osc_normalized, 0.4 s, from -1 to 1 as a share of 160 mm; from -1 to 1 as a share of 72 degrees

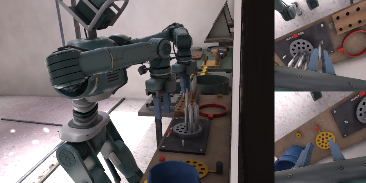R 374 -232 199, 1 0 -100, 30 95 0, 44. L 391 109 167, 0 1 -100, 58 81 1, 11. Base. Camera 585 -1039 540, -33 90 -30, 94 32 -8

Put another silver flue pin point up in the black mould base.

[0.000, 0.000, 0.000, 0.000, 0.000, 0.000, 0.20, 0.024, -0.447, -0.055, 0.001, 0.003, -0.029, 1.00, 0.000, 0.000, 0.000]
